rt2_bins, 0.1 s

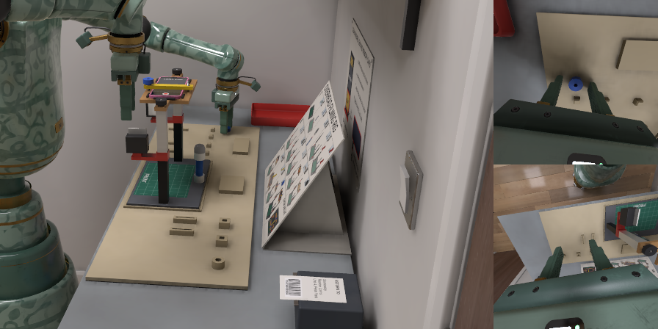R 379 -268 300, 0 1 -100, -9 100 1, 50. L 534 411 27, 0 0 -100, -19 -98 0, 49. Base. Camera 655 -1549 741, -3 92 -39, 100 5 4

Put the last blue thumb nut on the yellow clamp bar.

0 128 128 128 128 128 128 139 128 128 128 128 128 128 235 128 128 128
